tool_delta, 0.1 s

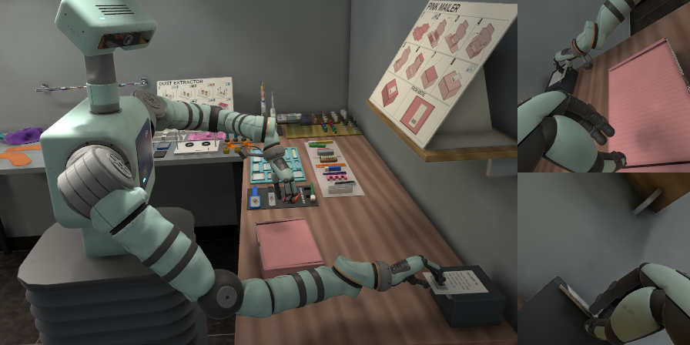R 357 612 754, 77 64 1, 64 -77 1, 5, tips 13 30 105, 18 47 106, 4 48 106. L 39 541 1060, -2 100 3, -60 -3 80, 19, tips 13 -24 105, 17 -55 105, 3 -56 106. Base. Camera 688, -2 40 92, 100 6 0

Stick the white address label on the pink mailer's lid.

R500502498500500500495t500505498i499494498m500496499 L500500500500500500499t500500500i500500500m500500500 B500500500
